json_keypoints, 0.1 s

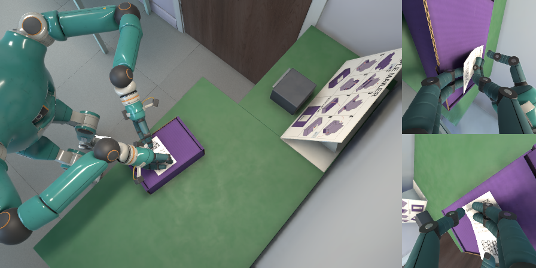R 653 -129 95, 56 17 -81, -78 -22 -58, 13, tips 0 -16 145, 12 14 146, -12 15 146. L 584 -76 104, 45 -67 -59, 45 -40 80, 13, tips 0 15 146, 12 -15 147, -12 -15 147. Base. Camera 864 -358 1159, -10 31 -95, 98 20 -4
{"right": {"points": [586.4, -149.7, 192.7, 666.0, -125.7, 104.6, 640.3, -133.1, 85.5], "thumb": [0.0, -15.8, 145.2], "index": [11.5, 13.7, 146.1], "middle": [-11.5, 14.7, 146.2]}, "left": {"points": [530.0, 4.4, 174.5, 591.5, -82.9, 117.3, 576.7, -69.9, 91.0], "thumb": [0.0, 14.7, 145.6], "index": [11.5, -15.0, 147.1], "middle": [-11.5, -15.5, 147.2]}, "base": [0.0, 0.0, 0.000]}

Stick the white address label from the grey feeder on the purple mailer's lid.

{"right": {"points": [586.8, -150.2, 189.7, 668.3, -125.8, 102.9, 638.5, -134.3, 80.9], "thumb": [0.0, -16.1, 145.3], "index": [11.5, 19.3, 148.0], "middle": [-11.5, 18.2, 147.1]}, "left": {"points": [528.8, 5.0, 175.5, 590.8, -82.9, 119.4, 574.8, -68.8, 90.9], "thumb": [0.0, 16.7, 145.6], "index": [11.5, -15.8, 147.0], "middle": [-11.5, -18.5, 146.2]}, "base": [0.0, 0.2, 0.000]}
